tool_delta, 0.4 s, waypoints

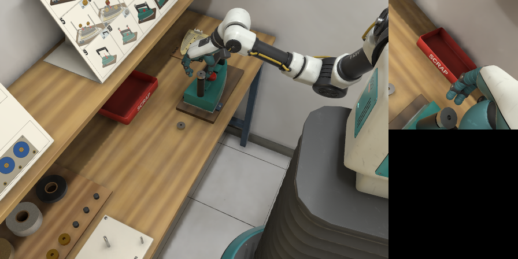R 23 861 898, 0 100 0, -98 0 18, 41, tips 15 18 124, 24 74 125, 6 74 125, -10 40 66, -21 39 59. Base. Camera 1035, 1 79 61, 100 -1 0

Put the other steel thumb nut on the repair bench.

R500494500500500500489t501509499i500495500m500495500r500500498l501500498 B500500500
